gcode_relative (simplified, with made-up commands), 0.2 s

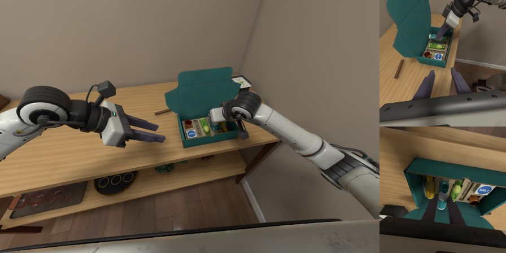R 548 -154 69, 57 9 -82, -16 99 0, 29. L 416 87 161, 28 -61 -74, -88 -47 5, 49. Base. Head -4 50. Camera 147 -5 508, 64 -5 -77, -7 -100 0

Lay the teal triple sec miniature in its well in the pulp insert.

T1 G91 G1 X-0.4 Y-0.8 Z-3.9 A0.0 B0.0 C-0.2 S22.9
